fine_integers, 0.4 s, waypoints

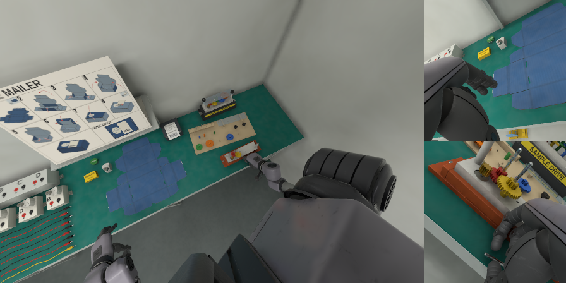R 157 -354 800, 2 -1 -100, 97 -25 3, 5, tips 15 32 109, 22 61 109, 5 43 74, -11 40 66, -27 37 60. L 381 347 1005, 0 0 -100, -100 0 0, 96, tips 15 12 123, 26 -105 124, 5 -106 125, -16 -106 122, -40 -102 103. Base. Camera 197 -42 1727, 24 -27 -93, -74 -67 0
15738,-35421,79970,24639,19162,242,467,1533,3238,10856,2212,6070,10941,500,4340,7409,-1132,4021,6580,-2701,3748,6000,38124,34732,100489,-22212,22215,-6,9600,1501,1198,12309,2592,-10543,12444,500,-10619,12530,-1612,-10633,12168,-3972,-10202,10318,0,0,0

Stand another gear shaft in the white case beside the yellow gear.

15462,-35281,79812,24607,19207,243,476,1609,3314,10804,2229,6128,10951,500,4349,7370,-1151,4007,6564,-2701,3794,5982,38130,34732,100491,-22207,22217,-8,9600,1501,1196,12309,2592,-10541,12444,500,-10618,12530,-1612,-10633,12168,-3972,-10202,10319,-2,-1,0
